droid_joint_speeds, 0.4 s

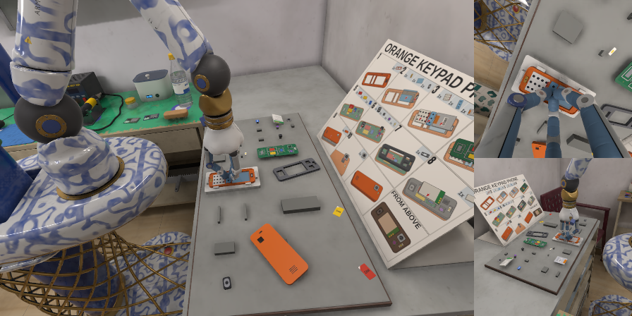R joints -22 25 -37 130 27 33 -27, 397 -63 44, 0 0 -100, 99 -16 0, 3, tips 0 -11 147, 7 5 146, -7 5 147. Torso joints 455. Base. Camera 373 -513 453, 8 77 -63, 97 -21 -12

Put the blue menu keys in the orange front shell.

[0.00, 0.00, 0.00, 0.00, 0.00, 0.00, 0.00, 0.89, 0.000, -0.013, 0.002, 0.016, 0.009, 0.003, -0.017, 0.009, 0.002, 0.000, 0.000, 0.000, 0.000]
